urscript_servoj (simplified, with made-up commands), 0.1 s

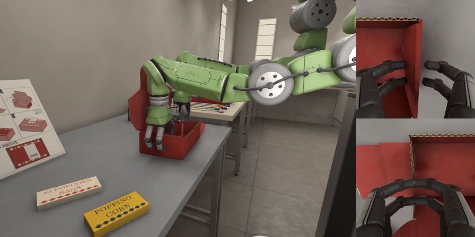R joints -10 -4 69 36 42 -123 -33, 543 -116 62, 4 -1 -100, 7 100 -1, 0, tips 19 -5 129, 18 5 129, -18 4 127, -18 -7 127. L joints -8 5 52 44 49 -125 -42, 555 108 36, -1 -10 -100, 9 99 -10, 30, tips 18 23 130, 18 -23 129, -18 -23 129, -18 21 129. Torso joints 687. Base. Camera 344 706 300, 24 -94 -25, -97 -25 2
right: servoj([-0.1800, -0.0730, 1.2098, 0.6323, 0.7305, -2.1484, -0.5824])
right: rq_move(255)
right: set_thumb([0.019, -0.005, 0.129])
right: set_index([0.018, 0.005, 0.129])
right: set_middle([-0.018, 0.004, 0.127])
right: set_ring([-0.018, -0.007, 0.127])
left: servoj([-0.1361, 0.0922, 0.9037, 0.7593, 0.8637, -2.1798, -0.7398])
left: rq_move(195)
left: set_thumb([0.018, 0.023, 0.130])
left: set_index([0.018, -0.023, 0.129])
left: set_middle([-0.018, -0.023, 0.129])
left: set_ring([-0.018, 0.021, 0.129])
set_torso([0.687])
set_base([0.000, 0.000, 0.0000])

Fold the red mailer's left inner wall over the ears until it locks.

right: servoj([-0.1750, -0.0447, 1.1614, 0.6011, 0.7300, -2.1300, -0.5963])
right: set_thumb([0.018, 0.013, 0.116])
right: set_index([0.018, -0.022, 0.108])
right: set_middle([-0.018, -0.022, 0.109])
right: set_ring([-0.018, 0.021, 0.109])
left: servoj([-0.1565, 0.1013, 0.8879, 0.7594, 0.8092, -2.1729, -0.7331])
left: rq_move(208)
left: set_thumb([0.018, 0.020, 0.129])
left: set_index([0.018, -0.019, 0.128])
left: set_middle([-0.018, -0.018, 0.128])
left: set_ring([-0.018, 0.018, 0.128])
set_torso([0.686])
set_base([0.000, 0.000, -0.0001])
